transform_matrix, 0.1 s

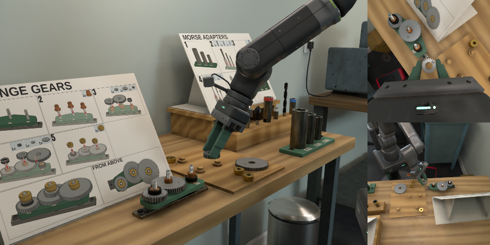R 540 47 83, 41 23 -88, 50 -87 0, 36. Camera 374 917 365, 25 -94 -23, -97 -26 0
matrix: 0.766 0.497 0.407 0.540 0.441 -0.867 0.230 0.047 0.468 0.003 -0.884 0.083; gripper: 0.036

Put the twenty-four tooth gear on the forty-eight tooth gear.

matrix: 0.734 0.549 0.399 0.570 0.486 -0.836 0.257 0.091 0.474 0.006 -0.880 0.095; gripper: 0.023
